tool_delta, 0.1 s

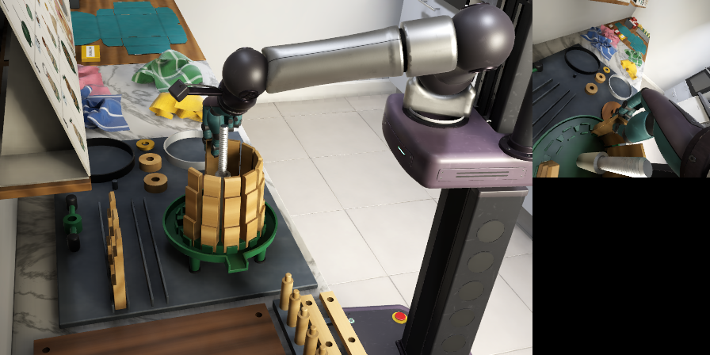R -54 601 1026, -2 100 5, -30 -5 95, 3, tips 16 36 124, 26 54 127, 5 54 125, -10 40 60, -20 38 54. Base. Camera 791, 4 54 84, 100 -7 0

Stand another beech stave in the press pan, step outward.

R500500499500500500497t501515495i498493498m500494497r500500500l501500500
